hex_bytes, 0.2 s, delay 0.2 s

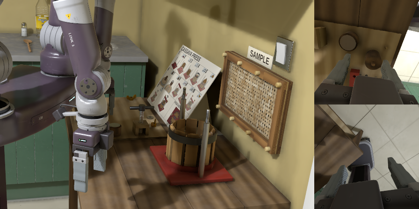R -118 482 865, 0 100 0, -26 0 -96, 94. L -169 534 1428, 1 100 -1, -97 1 -23, 72. Base. Camera 624, 2 33 94, 100 -7 0

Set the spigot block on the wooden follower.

8008008008008008000007E68278098057EC7BE3C4800800800
